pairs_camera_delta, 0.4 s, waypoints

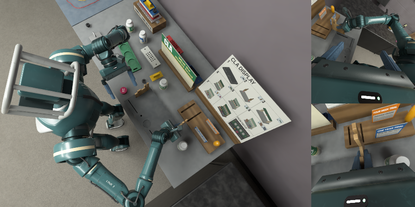R 136 133 1058, 56 -16 81, 57 79 -23, 8. L -143 -62 818, 38 85 37, -75 52 -41, 110. Base. Camera 2005, -1 -28 -96

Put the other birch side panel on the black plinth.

R: position x=-29 y=+26 z=+15 rotation rx=+0.0 ry=-0.4 rz=-0.5 grip=-8 | L: position x=+0 y=+0 z=+0 rotation rx=+0.0 ry=+0.0 rz=+0.0 | base forward=+0 left=+0 turn_left=+0.0
